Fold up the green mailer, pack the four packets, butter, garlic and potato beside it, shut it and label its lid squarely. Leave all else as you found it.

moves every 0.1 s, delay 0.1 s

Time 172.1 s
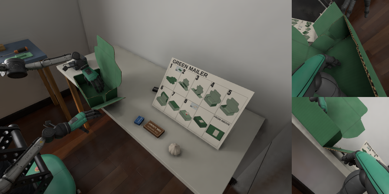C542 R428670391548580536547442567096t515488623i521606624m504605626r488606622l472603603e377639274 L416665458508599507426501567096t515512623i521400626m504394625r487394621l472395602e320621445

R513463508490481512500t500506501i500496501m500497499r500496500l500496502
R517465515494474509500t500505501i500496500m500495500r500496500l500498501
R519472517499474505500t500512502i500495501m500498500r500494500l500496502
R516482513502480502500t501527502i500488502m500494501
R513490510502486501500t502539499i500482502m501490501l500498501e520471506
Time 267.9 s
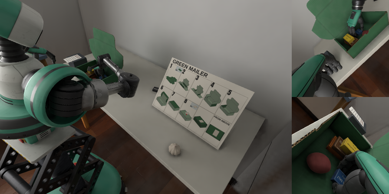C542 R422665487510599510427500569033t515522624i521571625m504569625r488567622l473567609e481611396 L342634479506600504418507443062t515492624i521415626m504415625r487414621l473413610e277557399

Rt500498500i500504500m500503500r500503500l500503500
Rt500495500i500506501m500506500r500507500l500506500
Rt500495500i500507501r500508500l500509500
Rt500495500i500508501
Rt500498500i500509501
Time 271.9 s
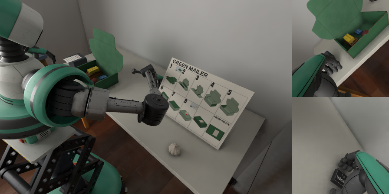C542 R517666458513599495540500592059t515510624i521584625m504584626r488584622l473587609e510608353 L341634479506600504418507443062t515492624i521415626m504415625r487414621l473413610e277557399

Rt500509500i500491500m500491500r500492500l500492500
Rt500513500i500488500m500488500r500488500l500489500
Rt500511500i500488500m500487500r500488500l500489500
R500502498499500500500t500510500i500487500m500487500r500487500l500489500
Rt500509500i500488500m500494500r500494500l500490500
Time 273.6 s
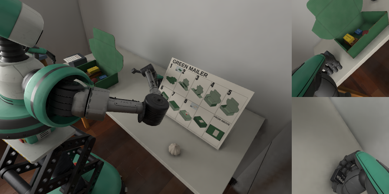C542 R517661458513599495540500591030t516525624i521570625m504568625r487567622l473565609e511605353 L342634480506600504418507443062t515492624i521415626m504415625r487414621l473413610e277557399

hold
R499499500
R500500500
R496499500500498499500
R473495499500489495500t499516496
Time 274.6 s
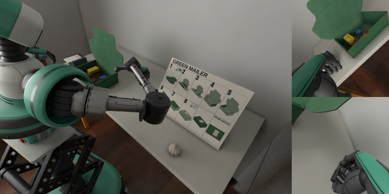C542 R489650456529596503505495600030t516524624i521570625m504568625r487567622l473565609e511604353 L342634480506600504418507443062t515492624i521415626m504415625r487414621l473413610e277557399

R432490497503482498500e496505516
R433488503502481500500
R436486512500481502500
R439485520498480504500
R444484530497479505500
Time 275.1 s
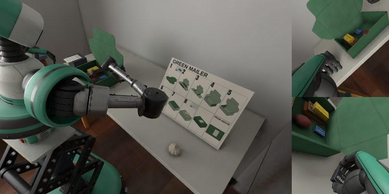C542 R454644458527595516471492595030t516524624i521570625m504568625r487567622l473565609e506606367 L342634479506600504418507443062t515492624i521415626m504415625r487414621l473413610e277557399

R449484539495478505500e478492549
R453488546493477505500e472489551
R457495549493477505500
R465510545493480505500
R474526537494485504500
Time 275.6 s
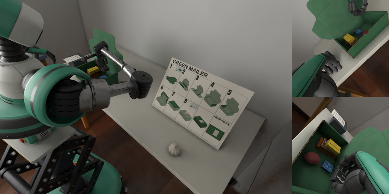C542 R427639479513598513435499576030t516524624i521570625m504568625r487567622l473565609e489603393 L342634480506600504418507443062t515492624i521415626m504415625r487414621l473413610e277557399

R487539523497491502500
R496545509t498516496
R501542501
R502532500
R502518500
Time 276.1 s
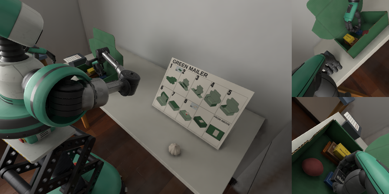C542 R422659487510599510427500569030t515524624i521570625m504568625r487567622l473565609e481611396 L342634480506600504418507443062t515492624i521415626m504415625r487414621l473413610e277557399

hold
hold
Rt500512497i499494499m500495499
Rt500504499i500498500m500498500r500499500
Rt500499500i500501500m500501500r500501500l500501500
Rt500499500i500501500r500502500l500502500
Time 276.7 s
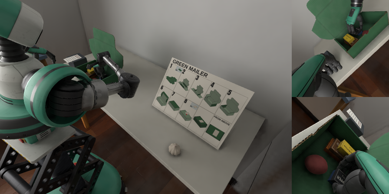C542 R422661487510599510427500569032t515523624i521570625m504569626r487568622l473565609e481612396 L342634479506600504418507443062t515492624i521415626m504415625r487414621l473413610e277557399

Rt500499500i500502500m500502500r500502500l500503500
Rt500498500i500503500m500503500r500503500l500503500
Rt500497500i500504500m500504500r500504500l500504500
Rt500497500i500502500m500504500r500504500l500504500
Rr500504500l500508500
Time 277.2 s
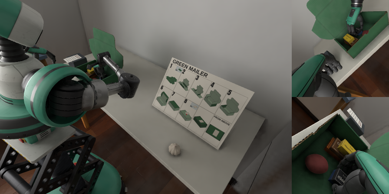C542 R422662487510599510427500569040t515519624i521575625m504574625r487573622l473570609e481612396 L342634480506600504418507443062t515492624i521415626m504415625r487414621l473413610e277557399

Rl500507500
R500495500
R500475500e505487503
R501453499t500498500i500503500m500502500r500502500l500503500e509478504
R506444492500501501500t500492500i500508500m500508500r500508500l500508500e515477499
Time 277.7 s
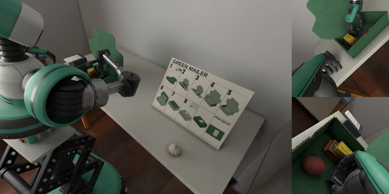C542 R422652487510599510427500569042t515518624i521575625m504575626r487576622l473578610e483607397 L342634480506600504418507443062t515492624i521415626m504415625r487414621l473413610e277557399

R513450482500503502500t500487500i500513500m500513500r500513500l500513499e521482489
R527466466500506503500t501483500i500516500m500516500r500516500l500515497e533491472
R539482452499508504500i500512500m500512500r500512500e542499455
R545496444498509505500i500507500e543504443
R546500443498510505500t500497500e538502436
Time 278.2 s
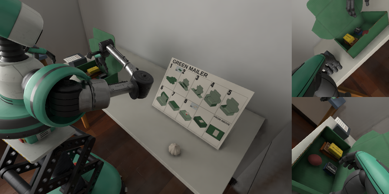C542 R437636468505599510436496576079t515500624i521594626m504594626r487594622l473595607e501603379 L342634480506600504418507443062t515492624i521415626m504415625r487414621l473413610e277557399

R546503443498511505500e531499430
R545504443498511505500e525494426
R545504443498511506500e518488422
R545504443497511506500e510481420
R546504443497512506500e501472419
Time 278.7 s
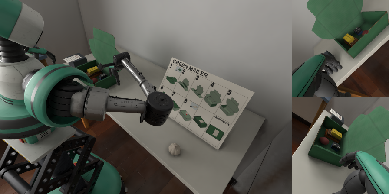C542 R461638439497600508453492588081t515498624i521595626m504594626r487595622l473596607e513598339 L342634480506600504418507443062t515492624i521415626m504415625r487414621l473413610e277557399

R546504443497512506500
R546504443498513506500
R546503444498513506500
R546503443498514505500
R545502443498515504500
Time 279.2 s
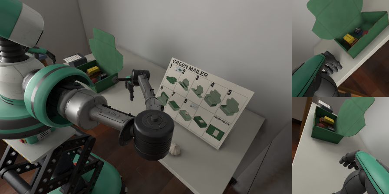C542 R484639409488599507476491597081t515498624i521595626m504594626r487595622l473596607e503576301 L342634479506600504418507443062t515492624i521415626m504415625r487414621l473413610e277557399

R546502443498516502500e457467456
R546502443498517501500e456478462
R545502443497518500500
R544502443497518499500
R543502443497519498500
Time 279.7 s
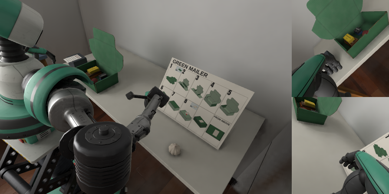C542 R508640380489599508507493600081t515498624i521595626m504594626r487595622l473596607e480564282 L342634479506600504418507443062t515492624i521415626m504415625r487414621l473413610e277557399

R543503443496519497500
R543504444495520496500
R541507446495520495500
R535513453495518495500
R528517463495515496500
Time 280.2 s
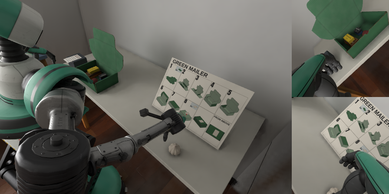C542 R530644352498600503541498591081t515498624i521595626m504594626r487595622l473596607e467560276 L342634479506600504418507443062t515492624i521415626m504415625r487414621l473413610e277557399

R517512479496509498500
R506504493498503499500
hold
hold
hold
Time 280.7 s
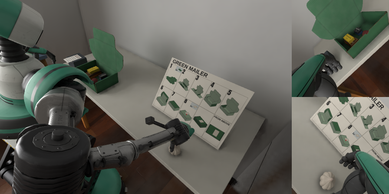C542 R534647346500600500548500588081t515498624i521595626m504594626r487595622l473596607e468559277 L342634480506600504418507443062t515492624i521415626m504415625r487414621l473413610e277557399

hold
R495515503
R491529505
R493532504
R498527501
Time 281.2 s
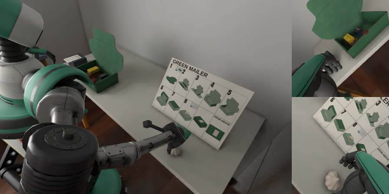C542 R532656347500600500548500588081t515498624i521595626m504594626r487595622l473596607e471560278 L342634480506600504418507443062t515492624i521415626m504415625r487414621l473413610e277557399

R500524500
R499522500
R500514500
hold
hold
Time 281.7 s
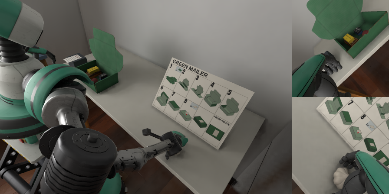C542 R532665347500600500548500588081t515498624i521595626m504594626r487595622l473596607e476564279 L342634480506600504418507443062t515492624i521415626m504415625r487414621l473413610e277557399

Rt500503500i500498500m500498500r500498500
Rt500509500i500492500m500492500r500493500l500496502
Rt500512500i500489500m500489500r500489500l500492503
Rt500512500i500489500m500488500r500489500l500492502
Rt500511500i500489500m500488500r500489500l500489501
Rt500511500i500489500m500488500r500488500l500489500
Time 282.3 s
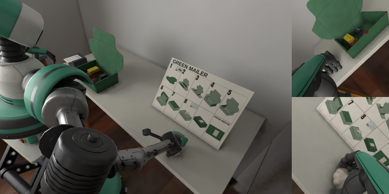C542 R532665347500600500547500588052t515513624i521581626m504580626r487581622l473585610e476563279 L342634480506600504418507443062t515492624i521415626m504415625r487414621l473413610e277557399

Rt500509500i500495500m500494500r500495500l499489500
Rt500497500i500494500m501500499r500495499l499496500
Rt500504499i500498499m501496498r500495499l500495500
Rt500511498i500495499m500494498
Rt500519497i500494498m500494499r501498500
